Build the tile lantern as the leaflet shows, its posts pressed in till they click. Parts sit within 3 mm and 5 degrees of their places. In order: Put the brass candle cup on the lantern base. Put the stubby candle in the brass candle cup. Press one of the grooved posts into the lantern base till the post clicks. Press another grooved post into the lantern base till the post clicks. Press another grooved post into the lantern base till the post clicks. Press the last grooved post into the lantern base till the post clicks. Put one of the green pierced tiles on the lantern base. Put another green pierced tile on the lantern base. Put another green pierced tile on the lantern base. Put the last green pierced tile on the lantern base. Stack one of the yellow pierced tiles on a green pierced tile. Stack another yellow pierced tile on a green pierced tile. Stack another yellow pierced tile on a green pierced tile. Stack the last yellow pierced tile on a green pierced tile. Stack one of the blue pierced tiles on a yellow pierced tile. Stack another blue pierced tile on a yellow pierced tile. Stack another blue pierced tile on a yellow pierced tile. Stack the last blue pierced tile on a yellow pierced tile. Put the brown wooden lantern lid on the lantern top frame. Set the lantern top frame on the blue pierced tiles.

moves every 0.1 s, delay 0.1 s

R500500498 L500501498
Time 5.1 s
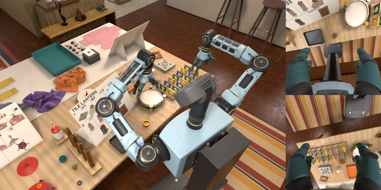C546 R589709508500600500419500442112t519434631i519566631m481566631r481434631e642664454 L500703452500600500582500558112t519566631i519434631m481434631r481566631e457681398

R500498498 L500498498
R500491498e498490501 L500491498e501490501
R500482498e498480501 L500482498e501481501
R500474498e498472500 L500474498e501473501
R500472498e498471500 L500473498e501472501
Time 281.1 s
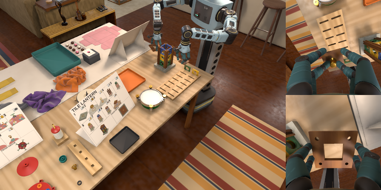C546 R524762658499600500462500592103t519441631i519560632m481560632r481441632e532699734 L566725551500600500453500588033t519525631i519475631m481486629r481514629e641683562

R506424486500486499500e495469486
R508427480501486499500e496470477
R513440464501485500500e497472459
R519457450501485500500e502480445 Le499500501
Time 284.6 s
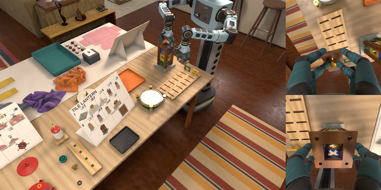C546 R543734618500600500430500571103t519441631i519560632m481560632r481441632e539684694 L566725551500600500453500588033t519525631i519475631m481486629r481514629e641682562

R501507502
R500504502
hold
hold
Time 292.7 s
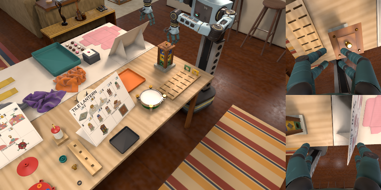C546 R504715680500600499430501571112t519434631i519566631m481566631r481434631e533680748 L556722607498600500455499589033t519525631i519476631m481478630r481522630e620682572

L568504468r500502501
L563505472
L553505477m500499500
L543504481
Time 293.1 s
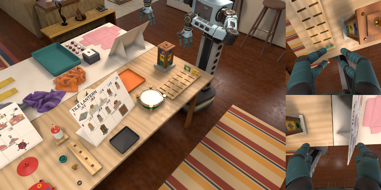C546 R504715680500600499430501571112t519434631i519566631m481566631r481434631e533680748 L579724597498600500455499589033t519525631i519476631m481476631r481524631e643684561

L530503487
L520502491
L511501496
hold
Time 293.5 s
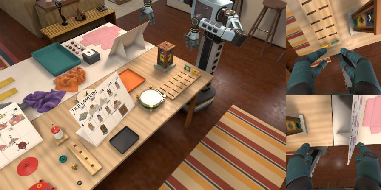C546 R504715680500600499430501571112t519434631i519566631m481566631r481434631e533680748 L589725592499600500455499589033t519525631i519476631m481476631r481524631e656685559

hold
hold
hold
hold
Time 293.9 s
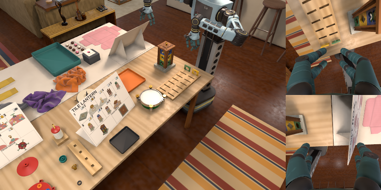C546 R504715680500600499430501571112t519434631i519566631m481566631r481434631e533680748 L590725592500600500455499589033t519525631i519476631m481476631r481524631e658685559

hold
hold
hold
hold
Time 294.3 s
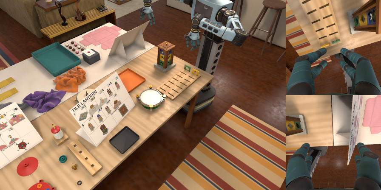C546 R504715680500600499430501571112t519434631i519566631m481566631r481434631e533680748 L590725592500600500455500589033t519525631i519476631m481476631r481524631e658685559

done
